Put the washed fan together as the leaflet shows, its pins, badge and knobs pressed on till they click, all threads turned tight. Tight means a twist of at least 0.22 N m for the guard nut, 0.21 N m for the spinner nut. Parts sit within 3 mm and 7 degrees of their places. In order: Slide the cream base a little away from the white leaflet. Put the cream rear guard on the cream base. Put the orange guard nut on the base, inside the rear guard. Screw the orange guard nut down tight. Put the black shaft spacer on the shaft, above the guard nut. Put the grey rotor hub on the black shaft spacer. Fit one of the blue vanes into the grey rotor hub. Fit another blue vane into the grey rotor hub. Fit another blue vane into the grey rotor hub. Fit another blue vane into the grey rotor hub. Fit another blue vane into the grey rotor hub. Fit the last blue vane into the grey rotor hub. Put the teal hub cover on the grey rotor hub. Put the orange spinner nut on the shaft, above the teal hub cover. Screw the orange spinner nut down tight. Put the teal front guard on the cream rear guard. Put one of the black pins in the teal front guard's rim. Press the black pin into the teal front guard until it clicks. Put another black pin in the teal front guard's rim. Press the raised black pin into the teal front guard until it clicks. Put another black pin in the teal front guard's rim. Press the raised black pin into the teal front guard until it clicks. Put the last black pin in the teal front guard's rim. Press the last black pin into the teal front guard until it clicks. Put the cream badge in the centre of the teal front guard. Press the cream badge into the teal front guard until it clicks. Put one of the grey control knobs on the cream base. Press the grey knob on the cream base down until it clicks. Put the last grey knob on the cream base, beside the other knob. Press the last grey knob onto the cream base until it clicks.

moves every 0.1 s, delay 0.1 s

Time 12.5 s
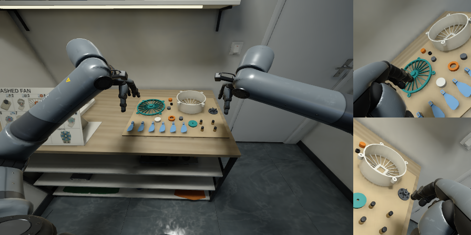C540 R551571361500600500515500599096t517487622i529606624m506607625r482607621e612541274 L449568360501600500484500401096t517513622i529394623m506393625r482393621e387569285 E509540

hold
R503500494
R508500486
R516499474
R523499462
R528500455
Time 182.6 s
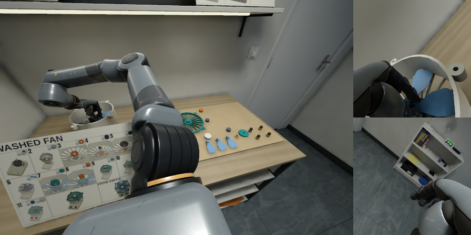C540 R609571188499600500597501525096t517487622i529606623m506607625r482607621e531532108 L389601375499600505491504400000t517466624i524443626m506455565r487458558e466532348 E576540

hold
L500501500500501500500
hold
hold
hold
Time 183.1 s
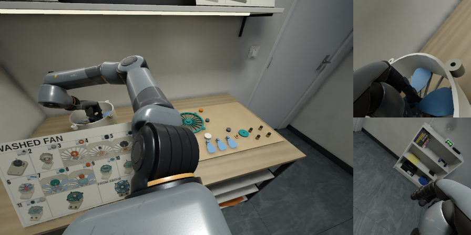C540 R609571188499600500597501525096t517487622i529606623m506607625r482607621e531532108 L389602375499600505489505401000t517466624i524443626m506455565r487458558e465534348 E576540

Lt502496499i500505499
Lt499500500i500501500
Lt500501500i500499500
Lt500501500i500498500
Lt500502500i500498500
Lt500503500i500497500
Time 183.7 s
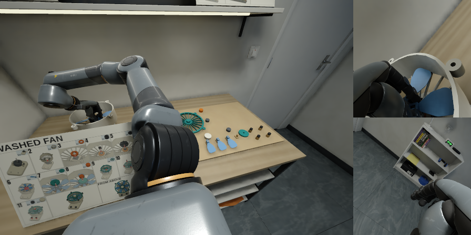C540 R609571188499600500597501525096t517487622i529606623m506607625r482607621e531532108 L389602375499600505489505401003t517468624i525441626m506455565r487458558e465534348 E576540

Lt500504499i500496499m500501504r500501503
Lt500501499m500500505r500501505
Lm500500506r500501506
Lm500500505r500501505
L501496500i500501500m500501504
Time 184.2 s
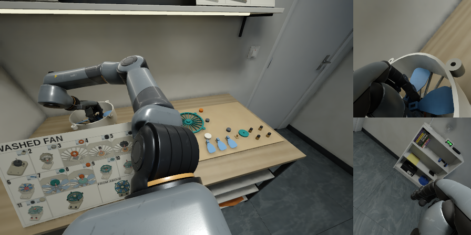C540 R609571188499600500597501525096t517487622i529606623m506607625r482607621e531532108 L389602375499600505489505401007t516470623i525437625m506455571r487459564e465534348 E576540

L502488500i500501500r500500502
L507481502t500502500i500498500
L514476505500499500500m500500501
L527476508500494499500
L543478509500488499500
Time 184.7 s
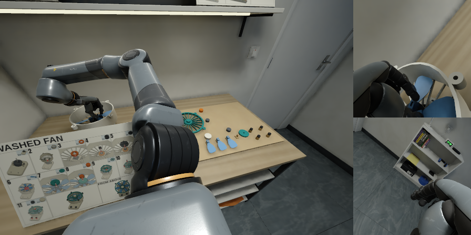C540 R609571188499600500597501525096t517487622i529606623m506607625r482607621e531532108 L394594376499600505491505401009t516472623i525436625m506456574r487460566e473523347 E576540

L554483507500481500500
L558488505499475500500
L557492503499472500500
L555495502499470499500
L553497501499469499500
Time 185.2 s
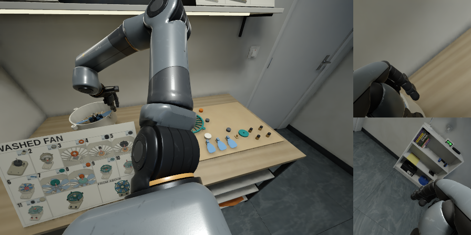C540 R609571188499600500597501525096t517487622i529606623m506607625r482607621e531532109 L422587380497600506533506406009t516472623i525435625m506456575r487459566e505498336 E576540

L551498501499470500500
L549499500499472500500
L546499500499473500500
L545500500499472500500
L546502500499471500500
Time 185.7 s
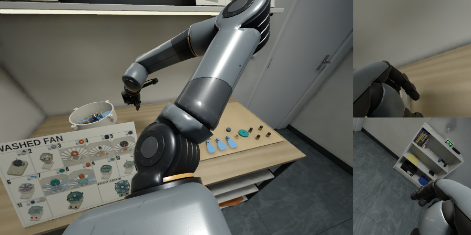C540 R609571188499600500597500525096t517487622i529606623m506607625r482607621e531532109 L449586380495600504576506435009t516472623i525435625m506456575r487459566e545514324 E576540

L549503499499470500500
L551503498499469500500
L552504497500468500500e521555471
L553505497500467500500
L553504497499468499500
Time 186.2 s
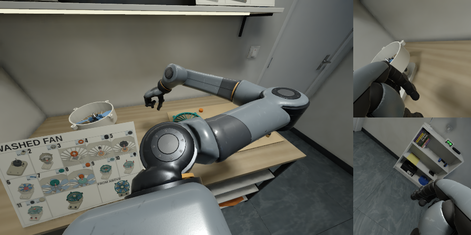C540 R609570188499600500597501525096t517487622i529606623m506607625r482607621e531532109 L476587378493600502599507486010t516472623i525435625m506456575r487459566e565548308 E576540

L554504497499468499500e502516493
L554506497499468499500e501505496
Re500500500 L556508495499471499500e500501499
L559508494499474499500e500502499
L562509493499481499500e502490493
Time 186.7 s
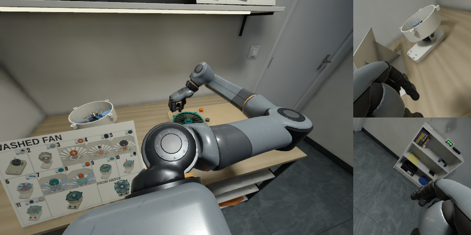C540 R609570188499600500597501525096t517487622i529606623m506607625r482607621e531531108 L505592375493600498591507541010t516472623i525435625m506456575r487459566e566555304 E576540

Re500499501 L561514491499488499500e503474488
L562514489e504477484
L562516488e503485484
L559521486e502490487
L555525484e502498487
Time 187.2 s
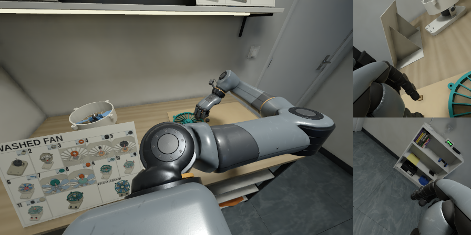C540 R609571188499600500597501525096t517487622i529606623m506607625r482607621e531531109 L537601370493600497583508555010t516472623i525435625m506456575r487459566e568547296 E576540

L548529481e502507488
L538532479e502511488
L525528482e501509490
L513523486
L504513493
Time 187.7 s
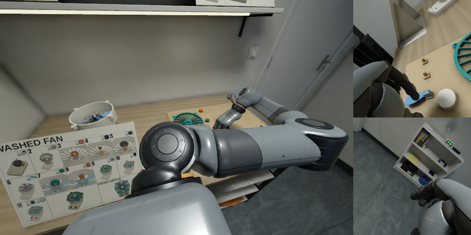C540 R609571188499600500597501525096t517487622i529606623m506607625r482607621e531531109 L557617360493600497583507555010t516472623i525435625m506456575r487459566e568551290 E576540

L501504498
L500500500
hold
hold
L499504501500499500500
L499511501
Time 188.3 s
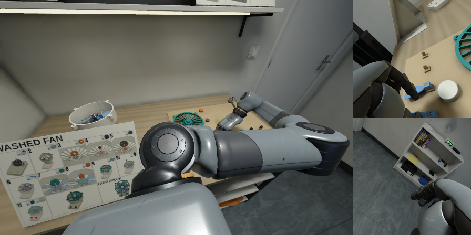C540 R609571188499600500597501525096t517487622i529606623m506607625r482607621e531531109 L558620359494600497583507555010t516472623i525435625m506456575r487459566e568552290 E576540

L499516501499499500500
L500519501
L500517500
L500513500
L500507500
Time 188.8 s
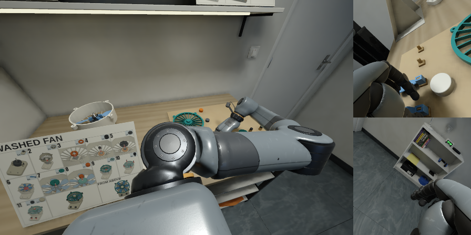C540 R609571188499600500597501525096t517487622i529606623m506607625r482607621e531531108 L558628359494600496583507556010t516472623i525435625m506456575r487459566e568557292 E576540

L500502500
hold
Lt500496500i499505500
hold
Lt500496501i499506500
Lt500496501i499506500
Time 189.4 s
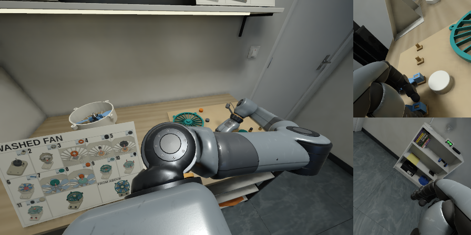C540 R609571188499600500597501525096t517487622i529606623m506607625r482607621e531531109 L558629359494600496583507556004t516469624i525440625m506456575r487459566e568557292 E576540

Lt500501500i499506500
Li499506500
Lt501495499i500503499
Lt501489498i499505497m500500498r500500499
Lt501490498i499505497m500500497r500500497
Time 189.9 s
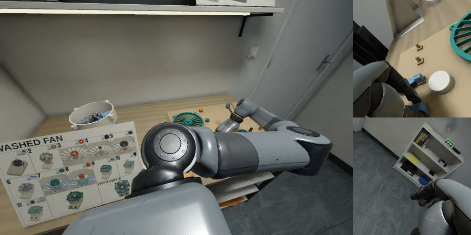C540 R609571188499600500597501525096t517487622i529606623m506607625r482607621e531531109 L558629359494600496583507556001t516468624i524445625m506456574r487459566e568557292 E576540

Lt501493499m500500497
Lt501495499m500500497r500500497
Lm500500497r500500497
Lr500499498
L500497499i500505499
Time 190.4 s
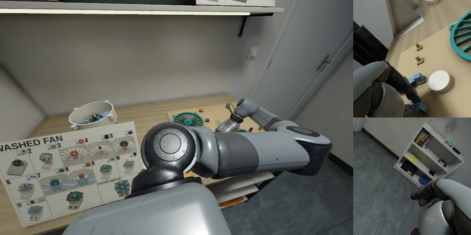C540 R609571188499600500597501525096t517487622i529606623m506607625r482607621e531531109 L558629359494600496583507556001t516467624i524444625m506456570r487459561e568557292 E576540

L499490499e501491499
L498481501
L493473503
L483467506
L468464510e501483499
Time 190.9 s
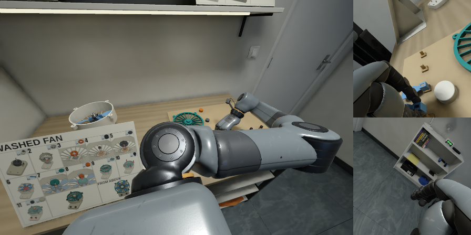C540 R609571188499600500597501525096t517487622i529606623m506607625r482607621e531531109 L555618360494600496583507556001t516467624i524444626m506456569r487459561e568552291 E576540

L455465511500501500500e500485501
L447467511500502500500e499486504
L443471510500502500500e499489506
L440474509500502501500t502493498i500506497m500500499e498491511
L440476509500503501500r500500499e498493513
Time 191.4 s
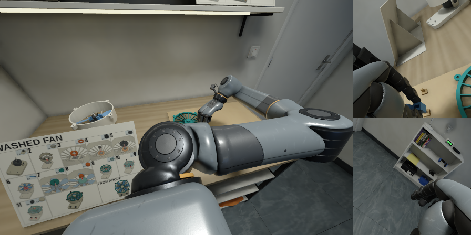C540 R609570188499600500597501525096t517487622i529606623m506607625r482607621e531531109 L527601366495600496584506553000t516467624i524444625m506456569r487459561e568544294 E576540

L439479509500503501500t502492498i499507497m500500498r500500498e497494517
L438480508501503501500m500499498e495493521
L438482507501503501500m500499498r500499498e493494525
L437484507500503501500m500500498e491494529
L436485507500503501500e488494533
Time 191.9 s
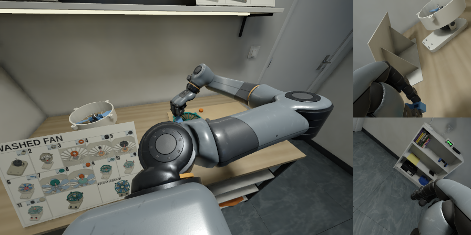C540 R609571188499600500597501525096t517487622i529606623m506607625r482607621e531531109 L494590369494600496587507549000t516466624i524444625m506455566r487458559e564540307 E576540

L436486507e485493535
L435487506501503501500e481493537
L435489506501503501500e478494538
L434490505501503501500e473493539
L435492505501503501500e469492538
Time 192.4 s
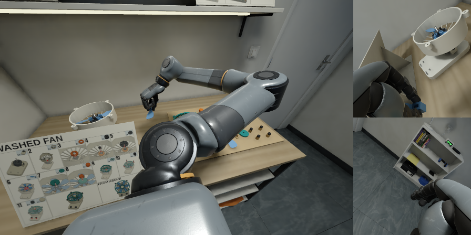C540 R609571188499600500597501525096t517487622i529606623m506607625r482607621e531531109 L459584372494600496589507545000t516466624i524444625m506456565r487458559e553535327 E576540

L434493504501503501500e465493537
L434494504501503501500e460492535
L434497503501503501500e457492532
L434499502501503501500e452493530
L434501502501503501500e450495526
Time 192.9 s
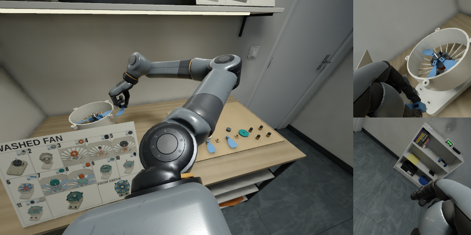C540 R609571188499600500597501525096t517487622i529606623m506607625r482607621e531531108 L424581373494600496591507540000t516466624i524444625m506456565r487458559e530531345 E576540

L434505501502503501500e447498522
L434509499e445500518
L438514498501501501500e445503514
L445522496501501501500e450504509
L458526495
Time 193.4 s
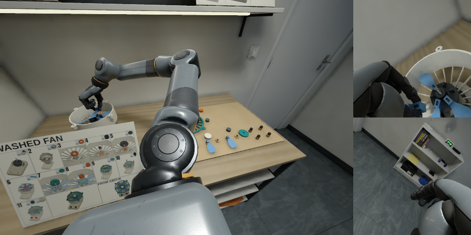C540 R609571188499600500597501525096t517487622i529606623m506607625r482607621e531531108 L391588372494600496592507538000t516466624i524444625m506456565r487458559e501531354 E576540

L475525495
L489519497
L497509500
hold
hold
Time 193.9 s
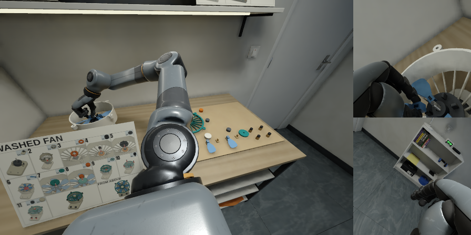C540 R609571188499600500597501525096t517487622i529606623m506607625r482607621e531531108 L384596370493600497592507538000t516466624i524444625m506456565r487458559e494532354 E576540

L501502502499496501500t502492498i499506498r500500499
L502505503499492502500
L501507503499494501500
L500509501
L500506500
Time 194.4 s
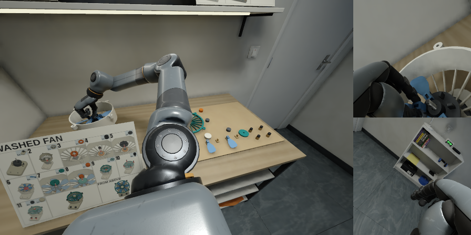C540 R609571188499600500597501525096t517487622i529606623m506607625r482607621e531531108 L385599371493600496589509544000t516466624i524443625m506456565r487458558e493534355 E576540

L500502500
hold
hold
hold
L500500500
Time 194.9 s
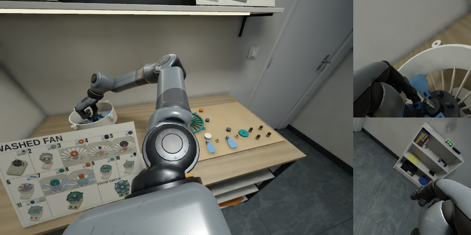C540 R609571188499600500597501525096t517487622i529606623m506607625r482607621e531531108 L385599371493600496589509544000t516466624i524443625m506456565r487458558e493534355 E576540

hold
L500502500500501500500
L499505500500502500500
L499507500500503500500
L499507500500504500500
